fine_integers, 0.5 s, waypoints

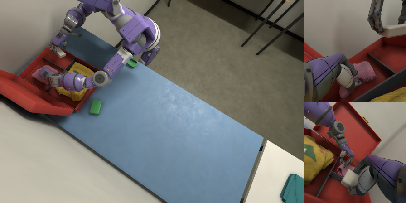R 484 -171 917, 43 0 -91, 87 26 41, 40, tips 15 17 124, 21 72 125, 4 72 125, -13 72 122. L 636 -97 844, 11 -36 -93, -35 86 -38, 4, tips 16 -31 124, 21 -50 126, 9 -51 127, -13 -48 122. Base. Camera 437 730 1899, -25 -22 -94, -80 60 8
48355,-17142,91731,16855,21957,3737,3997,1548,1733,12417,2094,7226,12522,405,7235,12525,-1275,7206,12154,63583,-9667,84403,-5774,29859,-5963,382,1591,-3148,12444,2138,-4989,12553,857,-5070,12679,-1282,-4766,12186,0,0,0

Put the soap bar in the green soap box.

48343,-17136,91768,16852,21954,3736,2497,1588,3544,12039,2065,6177,12311,370,6692,12392,-1271,6985,12084,63477,-9383,84003,-5771,29869,-5963,0,1878,-6467,11037,1907,-2985,11578,470,-3931,12043,-1274,-4729,12170,-1,7,1
